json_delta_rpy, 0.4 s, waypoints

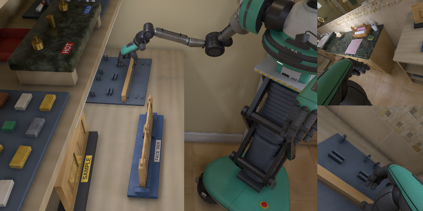R 324 -679 953, 0 -1 -100, 65 -76 0, 32, tips 15 23 124, 24 70 126, 6 71 125, -10 40 66, -21 39 59. L 480 183 1291, 0 0 -100, -100 0 0, 96, tips 15 12 123, 21 -106 124, 4 -106 125, -13 -107 122, -28 -104 102. Base. Camera 1088 294 1836, -51 -51 -69, -70 71 0

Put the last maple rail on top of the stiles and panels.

{"right": {"position": {"x": 1.7, "y": -2.2, "z": -46.3}, "rotation": {"roll": -0.4, "pitch": -0.3, "yaw": -0.5}, "grip": 0.20, "thumb": {"thumb_x": 0.0, "thumb_y": 5.7, "thumb_z": 0.0}, "index": {"index_x": 0.0, "index_y": -8.8, "index_z": 0.0}, "middle": {"middle_x": 0.0, "middle_y": -7.4, "middle_z": 0.0}, "ring": {"ring_x": -0.1, "ring_y": 0.1, "ring_z": -0.2}, "little": {"little_x": -0.1, "little_y": 0.0, "little_z": -0.6}}, "left": {"position": {"x": 0.3, "y": 0.3, "z": -0.2}}, "base": {"forward": 0.0, "left": 0.1, "turn_left": 0.0}}
